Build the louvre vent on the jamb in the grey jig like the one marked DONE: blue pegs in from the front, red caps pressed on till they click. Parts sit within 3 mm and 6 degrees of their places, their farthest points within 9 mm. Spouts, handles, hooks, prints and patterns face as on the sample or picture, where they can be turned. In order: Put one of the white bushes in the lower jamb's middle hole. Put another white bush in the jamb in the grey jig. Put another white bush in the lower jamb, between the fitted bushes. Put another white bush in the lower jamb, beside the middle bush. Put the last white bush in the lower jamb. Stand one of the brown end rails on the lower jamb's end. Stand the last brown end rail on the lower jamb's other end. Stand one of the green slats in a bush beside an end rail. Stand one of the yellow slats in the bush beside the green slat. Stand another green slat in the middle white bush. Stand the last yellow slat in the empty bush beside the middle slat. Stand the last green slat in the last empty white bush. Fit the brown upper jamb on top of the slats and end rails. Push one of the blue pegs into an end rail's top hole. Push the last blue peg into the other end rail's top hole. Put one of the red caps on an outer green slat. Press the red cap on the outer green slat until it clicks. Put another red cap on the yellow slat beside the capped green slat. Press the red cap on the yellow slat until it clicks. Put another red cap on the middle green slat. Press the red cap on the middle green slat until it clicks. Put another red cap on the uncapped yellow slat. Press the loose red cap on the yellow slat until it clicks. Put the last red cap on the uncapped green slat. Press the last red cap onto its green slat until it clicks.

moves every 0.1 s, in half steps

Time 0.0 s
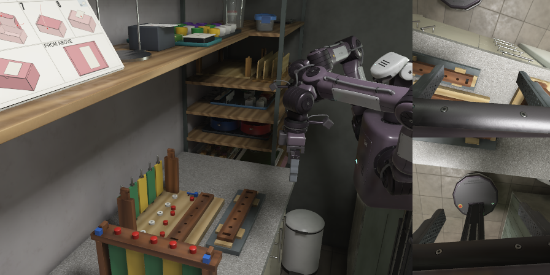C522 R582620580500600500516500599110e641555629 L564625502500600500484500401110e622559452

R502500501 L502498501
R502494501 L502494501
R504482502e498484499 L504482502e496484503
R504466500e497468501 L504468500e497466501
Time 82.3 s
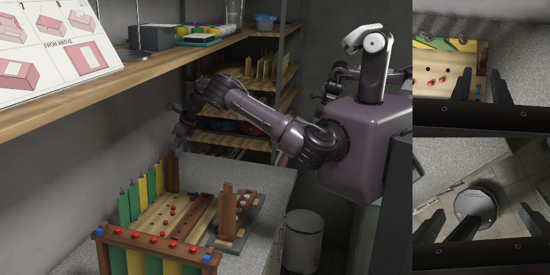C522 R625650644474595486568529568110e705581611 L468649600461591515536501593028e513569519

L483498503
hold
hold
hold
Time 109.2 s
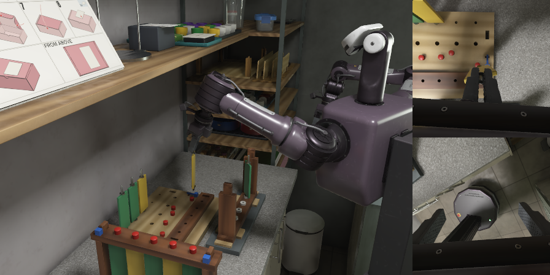C522 R625650644474595486568529568110e705581611 L486644586469594515543500590007e507566503

L589498473499462497500e533456527
L590498471499464497500e535460528
L595500469500468500500e538460527
L599500466500474500500e546452525
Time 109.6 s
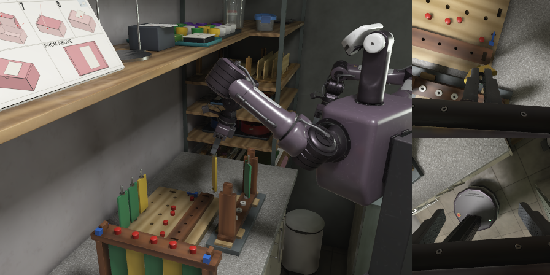C522 R625650644474595486568529568110e705581611 L509644580466594505515500599007e515556507

L599500462500484500500e544456515
L595498460e530470508
L586500462e529472505
L570502467e528474507
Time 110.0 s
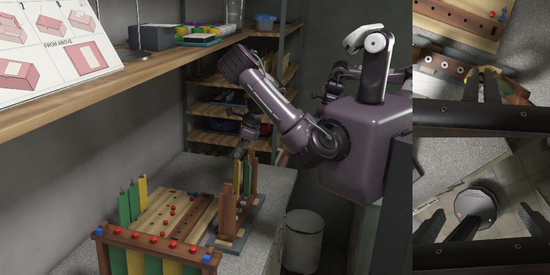C522 R625650644474595486568529568110e705580611 L530645572466594504511500599007e523547509

L545508477e515490510
L523512489e504502511
L507510495
L499506497
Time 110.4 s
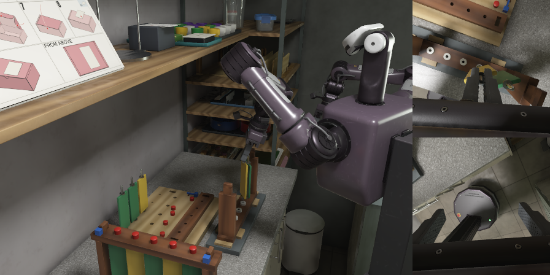C522 R625650644474595486568529568110e705580611 L534647570466594504511500599007e525546510

hold
hold
L502498496
hold
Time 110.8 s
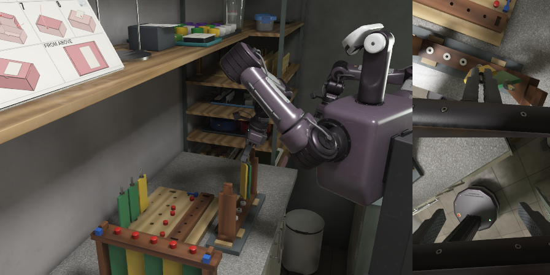C522 R625650644474595486568529568110e705581611 L534647570466594504511500599007e525546511

hold
hold
L497500496
L497500496
hold
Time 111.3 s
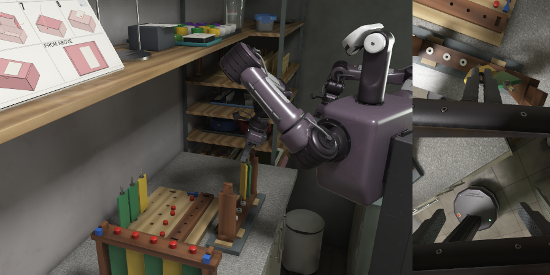C522 R625650644474595486568529568110e705580611 L534647570466594504511500599007e525547511

L499498497
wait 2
L503504495
L506510496
L504514495
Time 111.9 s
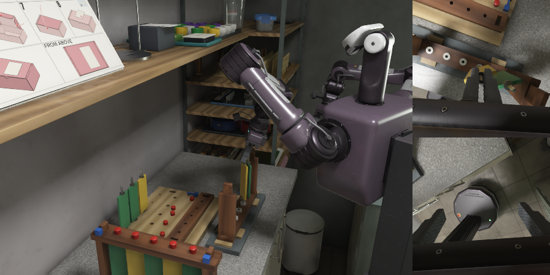C522 R625650644474595486568529568110e705580611 L534648570466594504511500599007e525547512

L502514496
hold
hold
hold
hold
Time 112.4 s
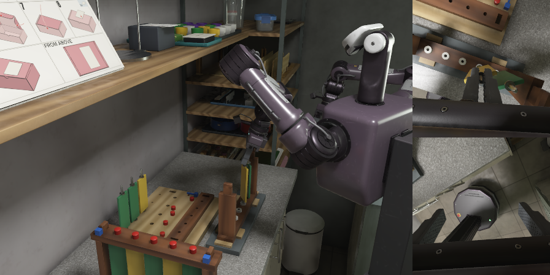C522 R625650644474595486568529568110e705580611 L535650570466594504511500599007e524548513

L499508497
L499518497
L499522497
L499520497
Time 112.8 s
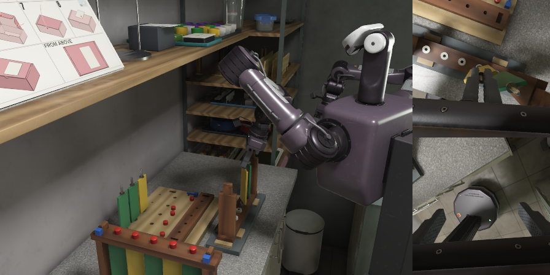C522 R625650644474595486568529568110e705580611 L534653570466594504510500599007e524549514

L502514496
L500508496
L497504496
L497500496499500497515
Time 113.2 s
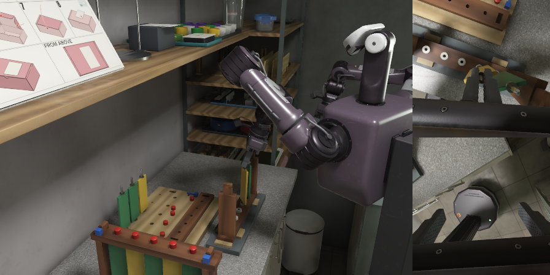C522 R625650644474595486568529568110e704580611 L535653570466594504510500599007e524549514

hold
hold
hold
hold
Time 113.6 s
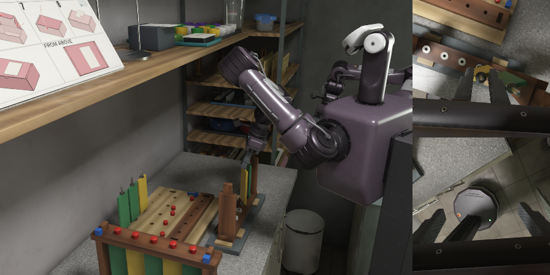C522 R625650644474595486568529568110e705581611 L535653570466594503510500599022e524550514

hold
hold
hold
L488492501500502500500
L472484506500504500500
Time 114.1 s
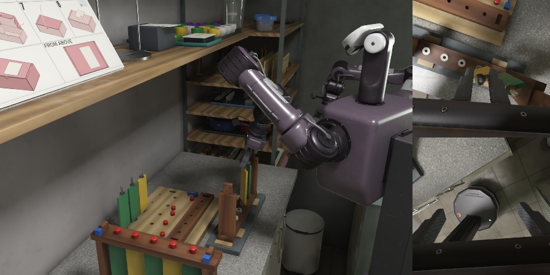C522 R625650644474595486568529568110e705580611 L534653571466594504511500599022e523549514

L446478511501508498500e491494473
L420474508501512498503
L409482491500514500500
L404494473500516500500e458520439
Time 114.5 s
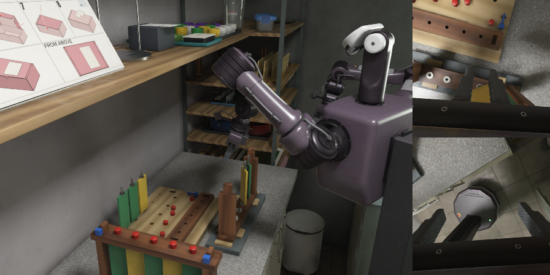C522 R625650644474595486568529568110e705581611 L515648571468594507521500598022e519549504

L404500464500516500500e451532431
L406502460500516500500e452542430
L408502461500518500500e458544431
L408502461500520500500e464548433
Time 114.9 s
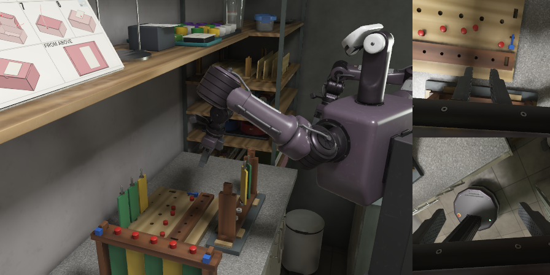C522 R625650644474595486568529568110e705581611 L497649564469595510532500595025e509557488

L408502461500520500500e471548437
L408504461500520500500e476548444
L408504461500520500500e482548451
L408502461500518500500e485550459
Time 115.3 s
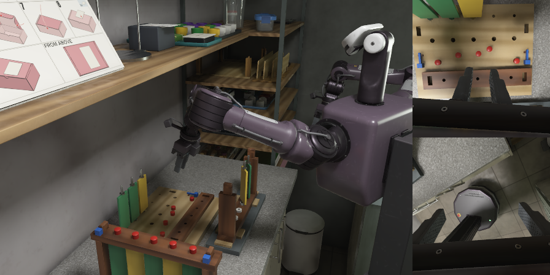C522 R625650644474595486568529568110e705581611 L473650555472595515548500588025e504568474

L408502461500518500500
L408502461500518500500
L408502466499518502500e493526492
L408502475499518502500e490524511
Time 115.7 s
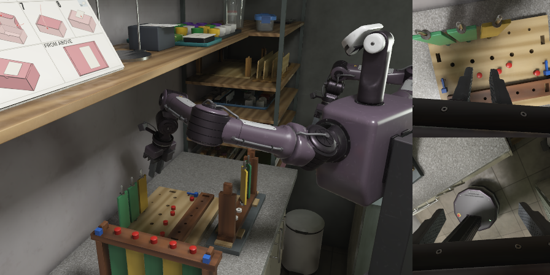C522 R625650643474595486568529568110e705581611 L452651547475595518559500581025e502576468

L408504493500516500500e489516537
L413504509500512500500e489510559
L437504514499508502500e491508558
L464500514e494510544
